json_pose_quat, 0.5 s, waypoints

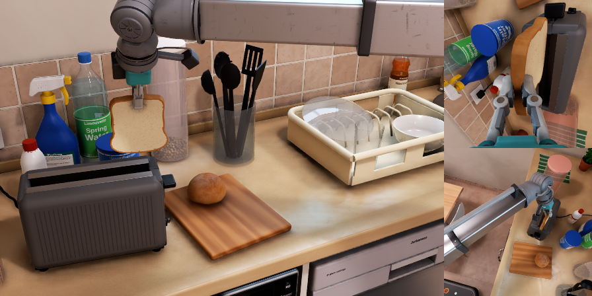R 778 -608 313, -6 -43 -90, 18 88 -44, 7. Camera 1008 249 667, -38 -80 -46, -91 42 0
{"arm": {"position": [0.778, -0.608, 0.313], "rotation": [0.009, -0.095, -0.970, 0.224], "gripper": 0.007}}

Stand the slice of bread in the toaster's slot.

{"arm": {"position": [0.868, -0.632, 0.293], "rotation": [-0.001, -0.084, -0.996, -0.001], "gripper": 0.008}}
